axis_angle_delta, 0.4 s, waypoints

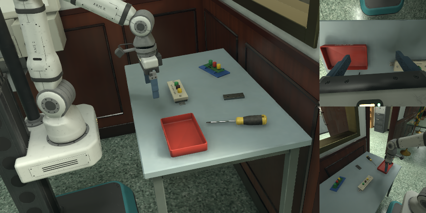R 394 -118 908, 0 0 -100, 0 100 0, 110. Base. Camera 240 -1089 1414, 15 84 -51, 96 -24 -12

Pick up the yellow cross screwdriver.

position: 12.6 -6.2 -2.6; rotation: 0.13 -0.09 -0.99 9.0
base: 0.0 0.0 0.0
